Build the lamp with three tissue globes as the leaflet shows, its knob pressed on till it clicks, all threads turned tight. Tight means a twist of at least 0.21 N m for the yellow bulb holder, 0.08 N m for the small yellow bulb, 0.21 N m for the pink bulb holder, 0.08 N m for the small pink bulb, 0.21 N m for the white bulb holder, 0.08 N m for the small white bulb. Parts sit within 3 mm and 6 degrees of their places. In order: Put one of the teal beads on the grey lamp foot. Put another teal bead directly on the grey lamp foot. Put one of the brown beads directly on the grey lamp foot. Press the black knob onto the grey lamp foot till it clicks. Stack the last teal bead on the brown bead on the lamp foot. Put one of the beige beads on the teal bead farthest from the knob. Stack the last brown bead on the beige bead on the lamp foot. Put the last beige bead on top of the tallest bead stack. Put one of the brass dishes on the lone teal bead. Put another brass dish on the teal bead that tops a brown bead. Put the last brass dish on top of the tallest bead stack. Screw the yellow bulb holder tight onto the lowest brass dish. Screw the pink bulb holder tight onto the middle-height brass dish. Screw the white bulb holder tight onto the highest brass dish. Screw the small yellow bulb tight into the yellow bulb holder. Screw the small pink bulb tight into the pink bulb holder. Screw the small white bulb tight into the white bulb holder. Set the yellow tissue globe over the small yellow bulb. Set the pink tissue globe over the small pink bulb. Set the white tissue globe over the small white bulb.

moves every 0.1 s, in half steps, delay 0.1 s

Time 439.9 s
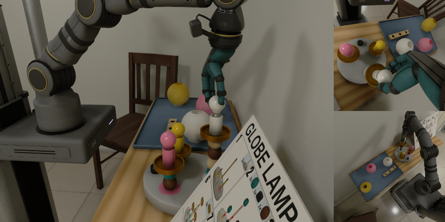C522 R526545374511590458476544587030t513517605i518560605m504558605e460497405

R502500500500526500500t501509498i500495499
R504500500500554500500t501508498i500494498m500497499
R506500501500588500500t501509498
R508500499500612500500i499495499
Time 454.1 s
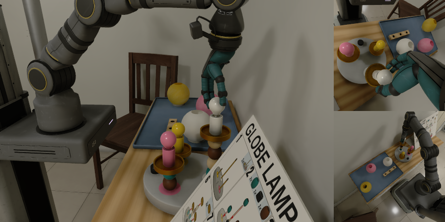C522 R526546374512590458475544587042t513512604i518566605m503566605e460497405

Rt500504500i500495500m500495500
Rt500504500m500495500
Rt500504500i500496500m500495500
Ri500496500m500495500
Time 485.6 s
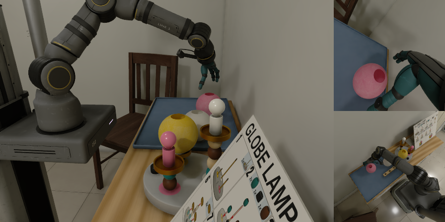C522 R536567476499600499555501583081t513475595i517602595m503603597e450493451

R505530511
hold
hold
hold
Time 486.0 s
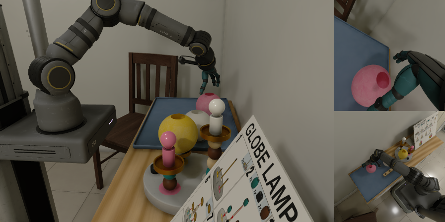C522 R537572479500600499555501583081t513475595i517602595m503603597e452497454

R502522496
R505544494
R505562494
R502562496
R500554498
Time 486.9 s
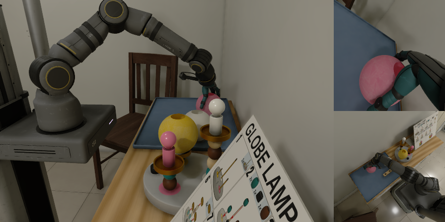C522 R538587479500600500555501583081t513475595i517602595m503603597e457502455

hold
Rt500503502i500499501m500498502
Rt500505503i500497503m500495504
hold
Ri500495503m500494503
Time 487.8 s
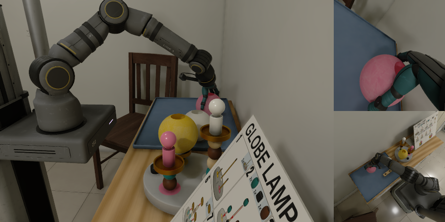C522 R538587478500600500555500583081t513481599i518595601m503594603e457502454

Rm500494502
Rt500502501i500498501m500499500
Rt500508503i500495502
Rt500510504i500494503m500499500
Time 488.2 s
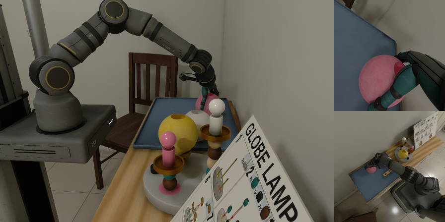C522 R538587478500600500555500583081t513481599i518596600m503592604e457502454

Rt500506502m500497500
Rt500505502i500495502m500495501
R500500498t500505502i500494502m500495501
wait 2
R500480496
R497458492e484484498
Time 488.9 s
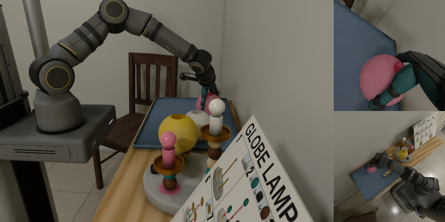C522 R538587478500600499555501583081t513486601i518592602m503591605e457502454

R491432471502502498500e473466489
R483418450t499504501i500495502m500495501
R476414423500504500500
R470420406500504502500
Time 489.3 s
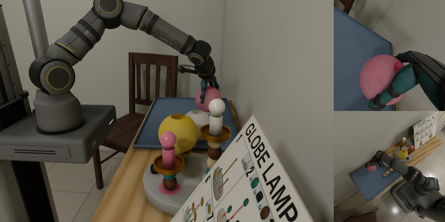C522 R537577474501600500556500583081t513487602i518591602m503589605e453497453

R465426394500504502500
R462432387500504500500
R460438383500506500500t499504501i500496502m500496501e461460453
R460444383
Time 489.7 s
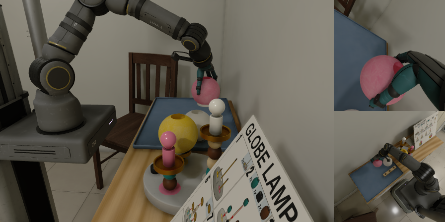C522 R530562454501600500558499581081t513488602i518590603m503588605e444485442

R463446381500504502500
R463448379500504502500
R461452377500506502500
R459454379498506502500t500504501i500495502m500497500
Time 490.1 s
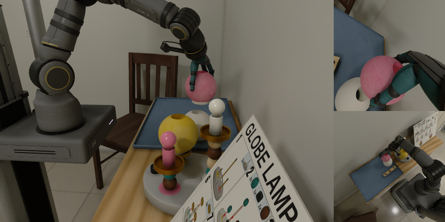C522 R523553433501600500561499579081t512489602i518589604m503587606e438481433

R459458377
R459458377500504502500e495494473
R461462375500504502500e506500479
R461462377500506500500e514504481
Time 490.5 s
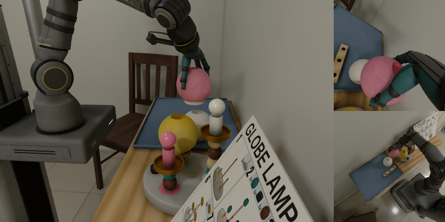C522 R516545412500600500563500577081t512489602i518589604m503585606e436479427

R461466377
R459468377500504500500
R459472375500504502500
R459476377500504502500t500504501i499495501m501497500
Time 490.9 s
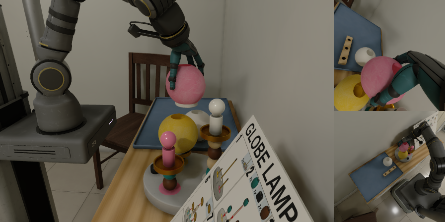C522 R509539392501600500565499576081t512490603i518588605m503585606e439480424

R462484385
R467492400
R476512425t501505502m500497500
R485532450t500510503i500492501m500491500e527520477
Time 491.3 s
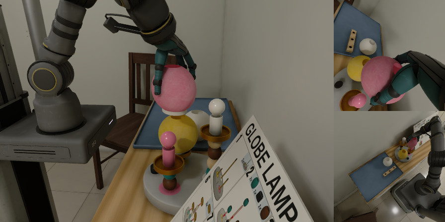C522 R502536370500600500566500575081t512491603i518585605m504584606e448485414

R490548477496500498500e517510496
R493556493492502495500m500493500e505502511
R494562503489500495500
R493566507487500493500
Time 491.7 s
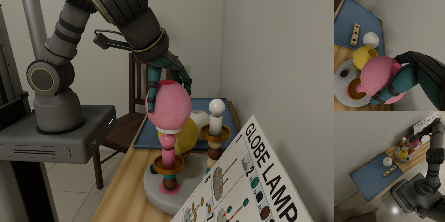C522 R500543365501600499567500575078t513491604i518583605m504581606e450487414

R495566506487500491500
R495560506487500489500
R498550502487500489500
R500538502489500489500
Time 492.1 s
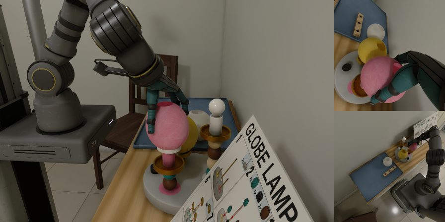C522 R499556366508599490567502574076t512493604i518582605m504580606e448485417

R500522500
hold
hold
hold
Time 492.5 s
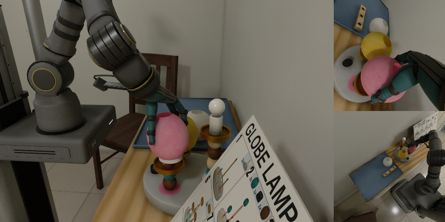C522 R499560366512598486567502574074t512494604i518581605m504580606e448485417

R500506500
R500514502498500498500
R498514502
R496510504
R494506503
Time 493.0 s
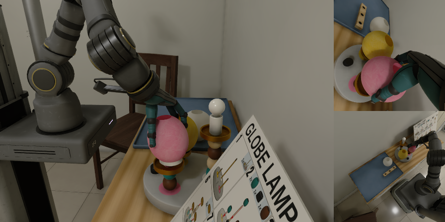C522 R499562366513598486567502574072t512495605i518581606m504579606e448485417

R493504505
R495502506502500502500
R498500504505500507500t501506501m499496500
R502500498509500511500
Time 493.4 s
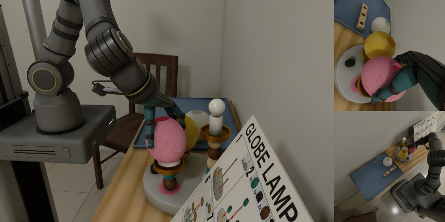C522 R498563367512598486567502574071t512496605i518580606m504579606e447484417

R507502495511500513500t500506501i500497500
R509502491513500513500i500496500
R511504491513500513500
R509506491513500513500
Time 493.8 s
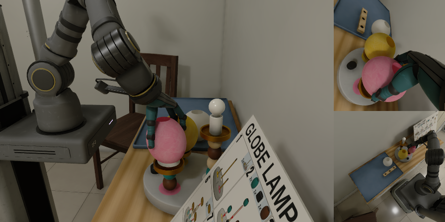C522 R498563367505600493567502574070t513496605i517579605m503578606e452488415

R509508493511500511500
R507508493507500507500
R507508495
hold
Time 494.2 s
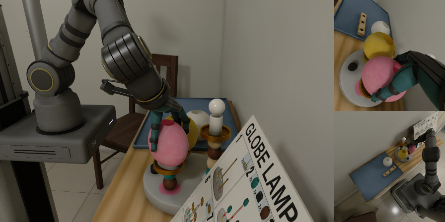C522 R500564366498600498566502575069t513497605i517579605m503577606e456491412

hold
Rt500506501i500497501m501496500
hold
hold
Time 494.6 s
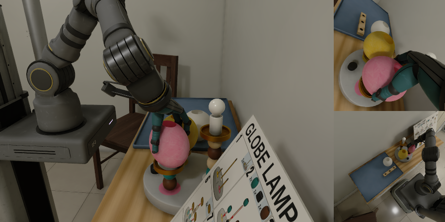C522 R500565366498600499567502575068t513497605i517579605m503577606e456492412

Rt500503500i500498500m500499500
Rt500499500i500500499m499500500
Ri500502500m499501500
Rt500498500i500503500m500502500
Rt500498500i500503500m500503500
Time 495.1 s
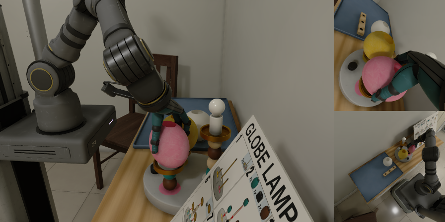C522 R500565365498600499567502575070t513496605i518579605m503577606e456492412

Rt500498499i500503500m500503500
Rt500491496i500509498m500512499
Rt500484492i500514494m500517495
Rt500479487i500519489m500519492
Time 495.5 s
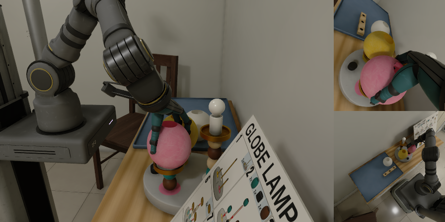C522 R500565365498600499567502575081t513491603i518586605m503584606e456492412

R500496500t498487492i500514492m500514492
R500478500t500496497i500507495e499498506
R502458500i500501499
R502436502t501501501
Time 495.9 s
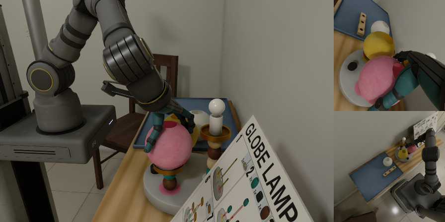C522 R500564365498600499567502575081t512474594i518603596m503603597e456491412

R503426506
R508434521
R514450540
R523470569
